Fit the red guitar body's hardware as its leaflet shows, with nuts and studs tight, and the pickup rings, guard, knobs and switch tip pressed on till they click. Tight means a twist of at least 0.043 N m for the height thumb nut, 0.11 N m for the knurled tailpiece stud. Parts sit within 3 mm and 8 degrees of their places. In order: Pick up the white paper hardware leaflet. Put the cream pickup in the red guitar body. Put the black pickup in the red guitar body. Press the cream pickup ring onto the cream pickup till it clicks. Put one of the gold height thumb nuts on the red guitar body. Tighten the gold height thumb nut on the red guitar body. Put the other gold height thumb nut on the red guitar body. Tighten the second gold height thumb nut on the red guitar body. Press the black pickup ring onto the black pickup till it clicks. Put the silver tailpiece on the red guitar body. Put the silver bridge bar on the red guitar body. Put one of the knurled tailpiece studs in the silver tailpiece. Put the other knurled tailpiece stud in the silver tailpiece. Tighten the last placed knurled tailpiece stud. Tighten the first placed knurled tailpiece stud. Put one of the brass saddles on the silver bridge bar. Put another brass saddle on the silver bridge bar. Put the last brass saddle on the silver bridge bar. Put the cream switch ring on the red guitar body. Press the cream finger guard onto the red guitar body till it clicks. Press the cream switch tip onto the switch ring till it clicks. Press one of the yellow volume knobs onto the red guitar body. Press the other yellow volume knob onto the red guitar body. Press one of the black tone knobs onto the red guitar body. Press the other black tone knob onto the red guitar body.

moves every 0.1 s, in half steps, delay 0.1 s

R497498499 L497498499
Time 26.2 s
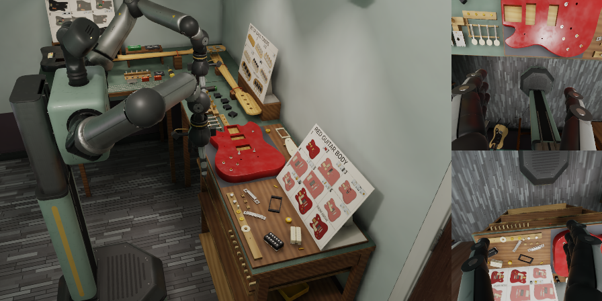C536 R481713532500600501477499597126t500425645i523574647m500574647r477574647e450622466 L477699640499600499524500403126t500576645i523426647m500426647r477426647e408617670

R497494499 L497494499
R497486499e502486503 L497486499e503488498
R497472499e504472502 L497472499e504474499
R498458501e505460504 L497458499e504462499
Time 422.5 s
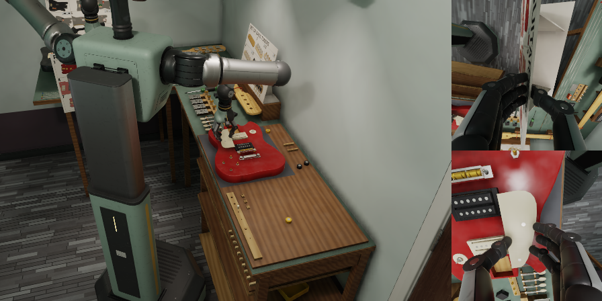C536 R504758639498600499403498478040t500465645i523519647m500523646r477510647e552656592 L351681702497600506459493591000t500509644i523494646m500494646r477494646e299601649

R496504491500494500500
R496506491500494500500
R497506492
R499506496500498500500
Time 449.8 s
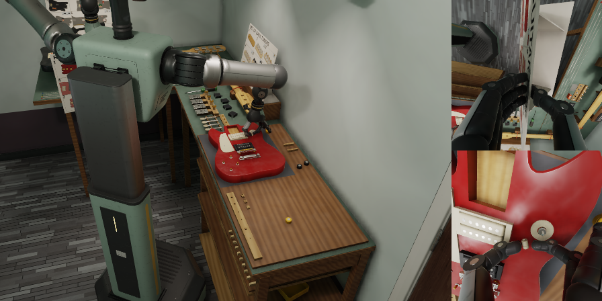C536 R539767655490599493580513559015t500483629i523603629m500515630r477601630e550660595 L351681702497600506459493591000t500509644i523494646m500494646r477494645e299601649

hold
Rm500496501
Rt500504500m500496500
Rm500496500
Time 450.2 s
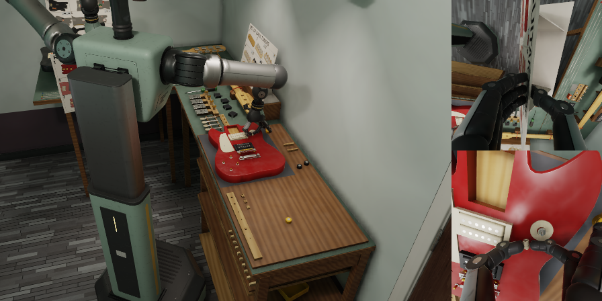C536 R540767655490599493580513559008t500487629i523603629m500512630r477603629e550660595 L351681702497600506459493591000t500509644i523494646m500494646r477494645e299601649

Rt500499500m500496501
Rt500500499i500499501m500498499r500499501
Rt500502498i500494505m500496498r500494505
Rm500497498
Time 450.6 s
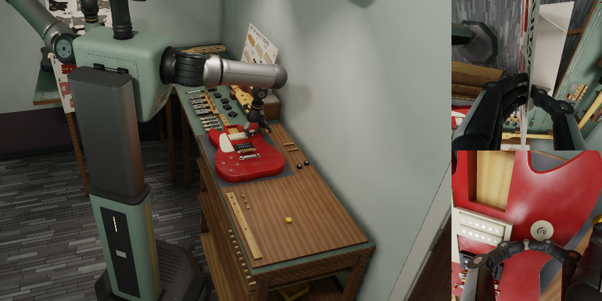C536 R539767655490599493580513559005t500487629i523603629m500510630r477602629e550660595 L351681702497600506459493591000t500509644i523494646m500494646r477494645e299601649

Rt500503499i500494505m500497499r500494505
R501498497t500503499i500494505r500494505
R501496497i500494505r500493505
R501492497i500493505m500496499r500493505
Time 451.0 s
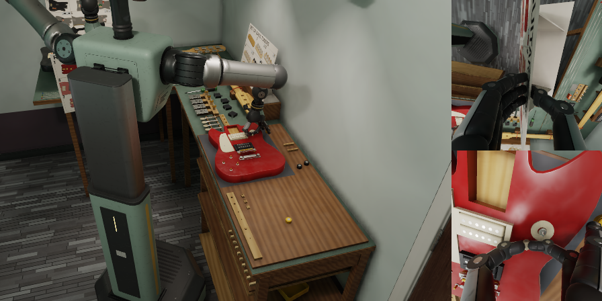C536 R539767655490599493580513559004t500488628i523596635m500509630r477596635e550660595 L351681702497600506459493591000t500509644i523494646m500494646r477494645e298601649

R501488497t500502499i500498502m500497499
R501480497i500501499
R499474498
R499480498t500501499i500503498m500498499r500501499
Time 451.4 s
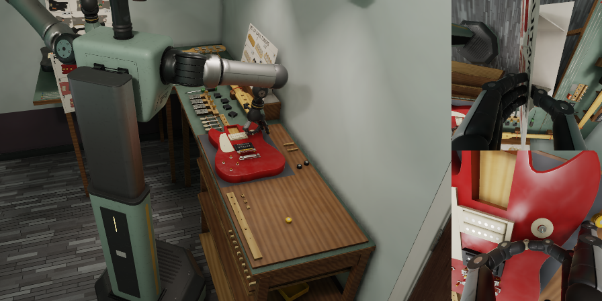C536 R540765655489599493580513559003t500489628i523592638m500509630r477589640e550659595 L351681702497600506459493591000t500509644i523494646m500494646r477494645e298601649

hold
Ri500505496
hold
R502498496
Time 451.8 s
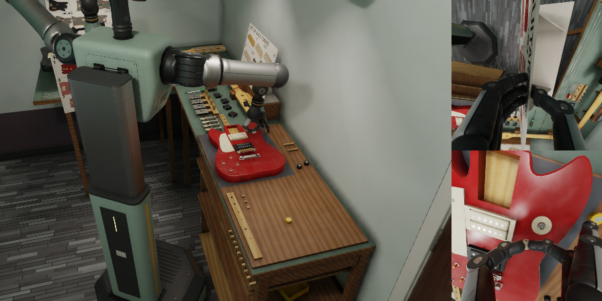C536 R539762655490599493580513559004t500488628i523593637m500509630r477589639e551658594 L351681702497600506459493591000t500509644i523494646m500494646r477494645e298601649

R513488487506498494500
R528476477510494486500
R535488473512494485500
R531508475510494486500
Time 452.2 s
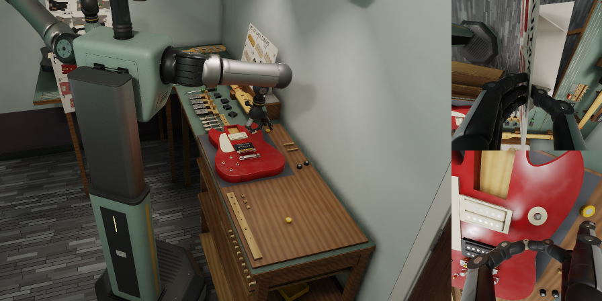C536 R544760652496600497578505562004t500488628i523592638m500509630r477590639e553657589 L351681703497600506459493591000t500509644i523494646m500494646r477494645e298601649

R520514482506496491500
R507506493
hold
hold
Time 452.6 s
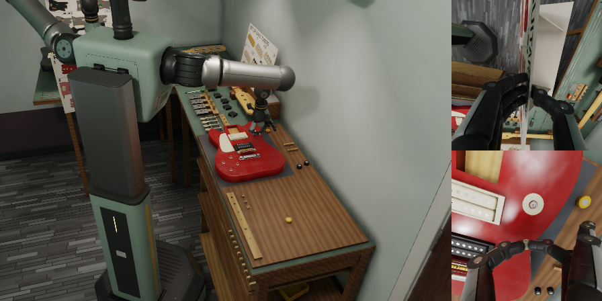C536 R547762649501600501577499564004t500488628i523592638m500509630r477590639e555656584 L351681702497600506459493591000t500509644i523494646m500494646r477494645e299601649

hold
R501502497
R501508497
R499510498e498500511
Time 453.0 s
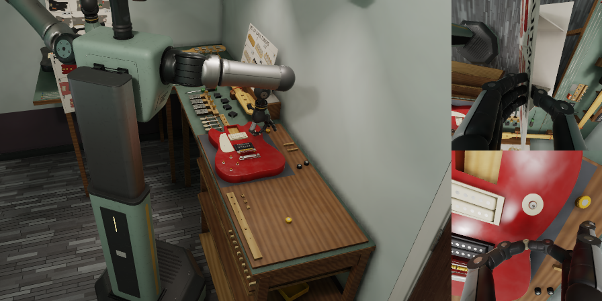C536 R547762650501600501577499564004t500488628i523592638m500509630r477590639e555657584 L351681702497600506459493591000t500509644i523494646m500494646r477494645e299601649

R499510498
R500510500
R499512498
R499510498
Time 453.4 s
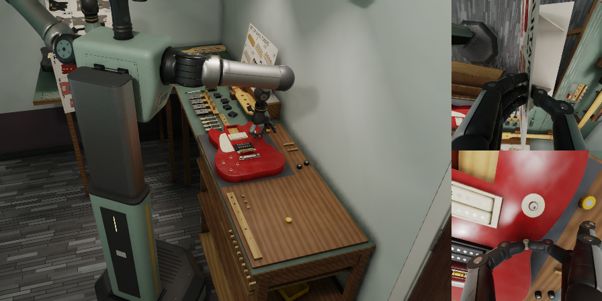C536 R547765650501600501577499563004t500488628i523592638m500509630r477590639e554657585 L351681702497600506459493591000t500509644i523494646m500494646r477494645e299602649

R499510498
R499510498
R499506498
R499498498
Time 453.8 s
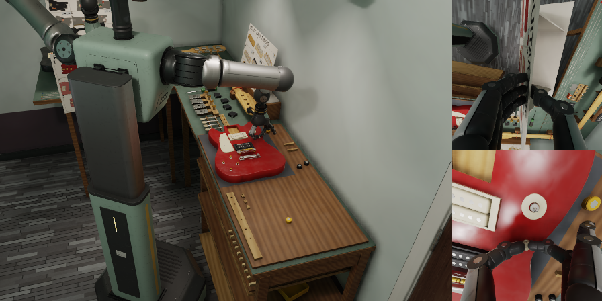C536 R547767650501600501577499564004t500488628i523592638m500509630r477590639e554658585 L351681702497600506459493591000t500509644i523494646m500494646r477494645e299602649

hold
hold
hold
R501498497
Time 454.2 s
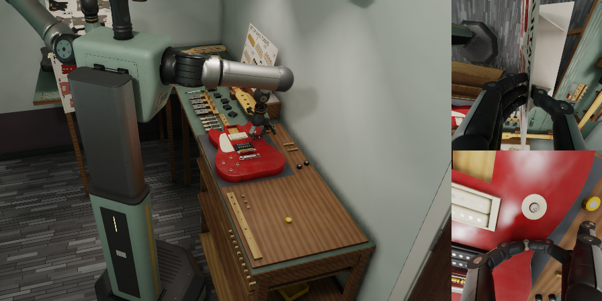C536 R547767650501600501577499564004t500488628i523592638m500509630r477590639e554658585 L351681702497600506459493591000t500509644i523494646m500494646r477494645e299602649

hold
Rt500501501i500503498
Rt500501500i500501499m500499499
Rt500500499i500500501m500501500
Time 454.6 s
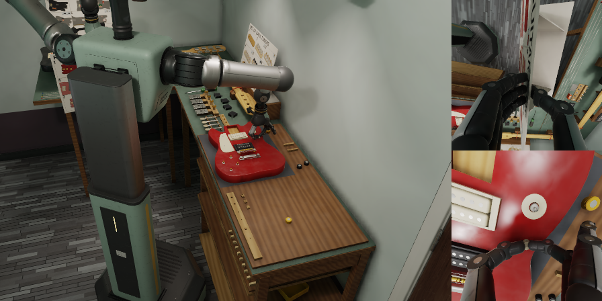C536 R547767650501600501577499564004t500488628i523593638m500509630r477590639e554658585 L351681702497600506459493591000t500509644i523494646m500494646r477494645e299602649

Rt500499499
Rm500501500
Rt500498500m500501500
Rt500496500m500503500
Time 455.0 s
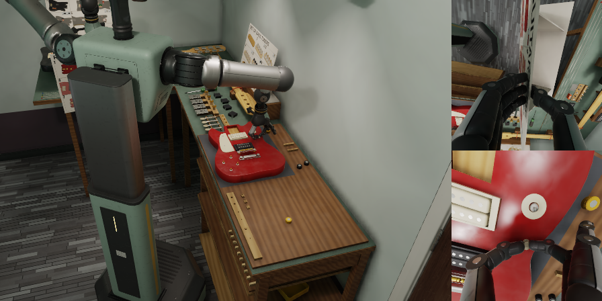C536 R547767650501600501577499564006t500487628i523590639m500511630r477590639e554658585 L351681702497600506459493591000t500509644i523494646m500494646r477494645e299602649

Rt500493501i500506496m500507500r500504497 Li500515492r500513493
Ri500509493r500508494
Rr500510493
Ri500504497r500508494
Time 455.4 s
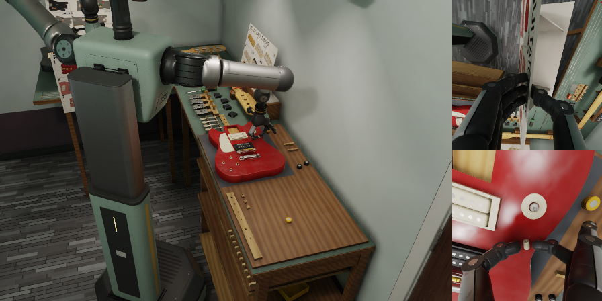C536 R547767650501600501577499564018t500482628i523594637m500517630r477595635e554658585 L351681702497600506459493591000t500509644i523494646m500494646r477494646e299602649

Ri500504497r500505496
Ri500504497
Ri500504496
Ri500504496r500501499
R499490498
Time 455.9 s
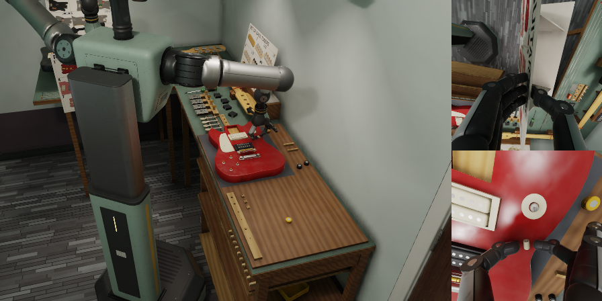C536 R547767650501600501577499564020t500480629i523598633m500518630r477602630e554658585 L351681702497600506459493591000t500509644i523494646m500494646r477494645e299602649

R499482498
R501470497i500504497
R501464497
R501474497
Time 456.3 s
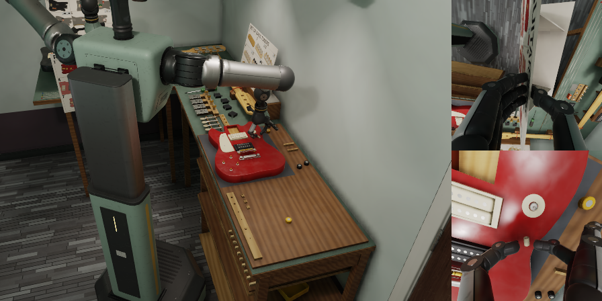C536 R547764650501600501577499564020t500480629i523597634m500518630r477602629e554657584 L351681702497600506459493591000t500509644i523494646m500494646r477494645e299602649

Ri500504496
hold
Ri500504497
Ri500502498
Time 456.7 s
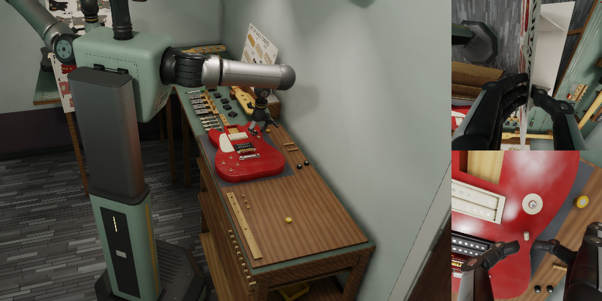C536 R547761650501600501577499563020t500480629i523600632m500518630r477602629e555655584 L351681702497600506459493591000t500509644i523494646m500494646r477494645e299602649

Ri500503497
R498500497510500508500
R499502496529502522500
R501504494547502539500
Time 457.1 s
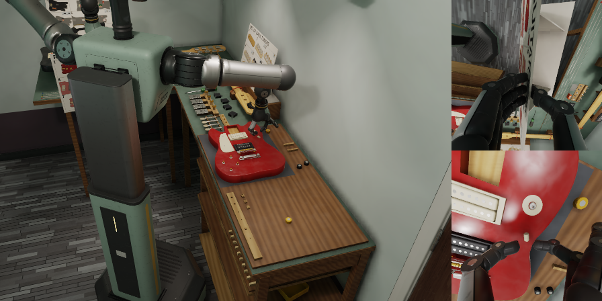C536 R547761650499600503577499564020t500480629i523602629m500518630r477602629e555655582 L351681703497600506459493591000t500509644i523494646m500494646r477494645e299602649

R503506493562502550500
R505504497569504555500
R506504498571504554500
R505506497554502539500
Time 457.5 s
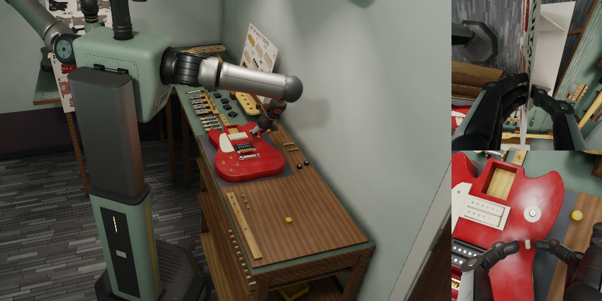C536 R547762650468585542579500562020t500480629i523603629m500518630r477602629e558656559 L351681702497600506459493591000t500509644i523494646m500494646r477494645e298602649

R502510496526502519500
R499512498509502506500
R499514498
R498510497
